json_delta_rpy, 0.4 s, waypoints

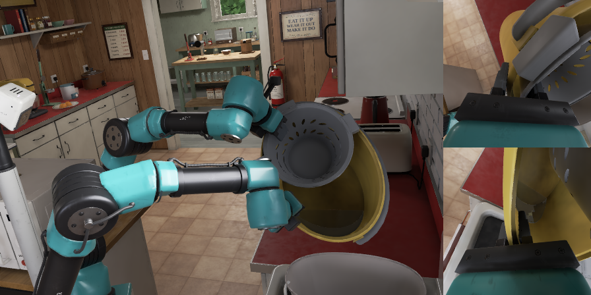R 664 -98 284, 44 74 -52, 78 -2 63, 9. L 672 21 469, 49 53 -69, 58 -79 -20, 31. Camera 450 -1004 824, 6 94 -35, 99 -11 -12

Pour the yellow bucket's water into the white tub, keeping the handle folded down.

{"right": {"position": {"x": -7.6, "y": -22.8, "z": -2.6}, "rotation": {"roll": 9.1, "pitch": -4.4, "yaw": -2.7}, "grip": 0.00}, "left": {"position": {"x": -20.1, "y": -47.0, "z": 14.8}, "rotation": {"roll": 8.3, "pitch": -4.5, "yaw": -2.2}, "grip": 0.01}}
